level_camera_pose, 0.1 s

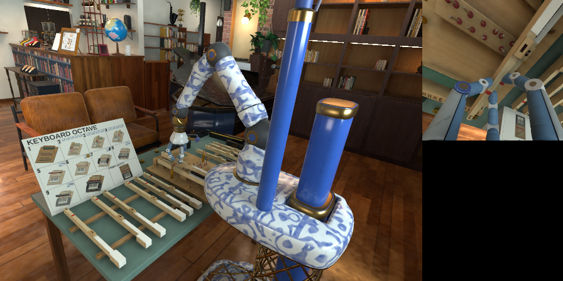R -122 558 1078, -1 100 -1, -59 -2 -81, 23, tips 0 -8 146, 21 15 146, -22 13 146. Base. Camera 650, 3 38 92, 100 -8 0
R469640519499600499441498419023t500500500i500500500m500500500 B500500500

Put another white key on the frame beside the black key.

R470643519498600499441498419008t500512493i497492498m503491498
